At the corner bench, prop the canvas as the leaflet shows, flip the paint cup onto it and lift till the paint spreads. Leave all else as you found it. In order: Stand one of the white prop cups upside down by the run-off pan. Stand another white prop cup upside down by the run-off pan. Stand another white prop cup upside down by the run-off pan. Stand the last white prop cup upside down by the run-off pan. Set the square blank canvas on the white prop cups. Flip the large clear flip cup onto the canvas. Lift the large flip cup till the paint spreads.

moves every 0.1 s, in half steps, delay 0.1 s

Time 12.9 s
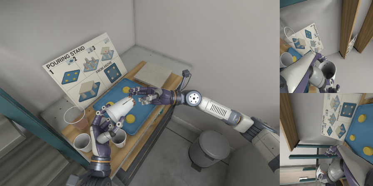C550 R501597328425459448434539564066t515506625i524587626m506588625r490540566l479539560e626635310 L481597308562462569572493431054t515488624i524419626m506419625r490459559l478460554e478664193

hold
R492502491t500505500i500495500m500495500 Lt501494500i499502500
R482502483500498500500
R470502472m500495500
R463502465t500504500i500495500m500495500
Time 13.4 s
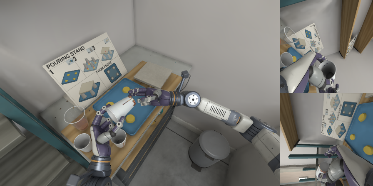C550 R499597326426459447433539563058t515510625i524583626m506583625r490540566l479539560e624634311 L482597308562462569572493431054t516487625i523419626m506418625r490459559l478460554e478664193

R467504467t500504500i500495500m500495500
R476502475i500495500m500495500
R487502487t500504500i500495500m500495500
Rt500504500i500495500m500495500
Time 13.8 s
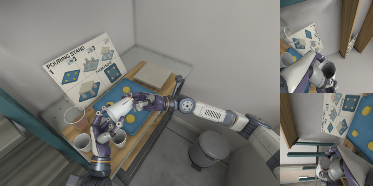C550 R493598320426459447433539563048t515514625i524578626m506578625r490540566l479539560e622632313 L481597308562462569572493431053t516487625i523419626m506418625r490459559l478460554e478664193

Rt500504500i500495500m500495500
Rt500504500i500495500m500495500
Rt500499500i500495500m501500500
Rt500501500i500499500m500499500
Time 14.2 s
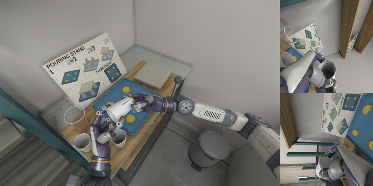C550 R492598320426459447433539563042t515515625i524571626m506574626r490540566l479539560e622632313 L481597308562462569572493431053t516487625i523419626m506419625r490459559l478460554e478664193

Rt500506499i500498499m500497499r500500499l500500499
Rt500508499r500500497l500500497
Rt500507499
Rt500505499i500497500r500500497
Rm500496499r500501498l501501498 Lt499495499
